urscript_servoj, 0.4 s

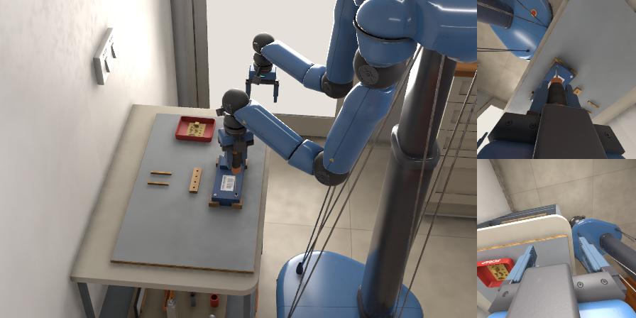R joints 46 -4 100 0 -96 49, 312 -453 102, 0 0 -100, -100 8 0, 86. L joints -35 7 104 0 -111 144, 398 -6 192, -1 0 -100, 94 33 0, 33. Torso joints 829. Base. Camera 377 1392 1468, 1 -74 -67, -100 -1 0
servoj([0.7980, -0.0676, 1.7431, 0.0003, -1.6765, 0.8561]) # right
rq_move(21) # right
servoj([-0.6074, 0.1175, 1.8160, 0.0005, -1.9400, 2.5122]) # left
rq_move(167) # left
set_torso([0.829])
set_base([0.000, 0.000, 0.0000])

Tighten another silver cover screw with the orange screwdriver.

servoj([0.7976, -0.0665, 1.7421, 0.0002, -1.6770, 0.8565]) # right
servoj([-0.6116, 0.1108, 1.8178, -0.0018, -1.9320, 1.8768]) # left
rq_move(255) # left
set_base([0.000, 0.000, -0.0002])
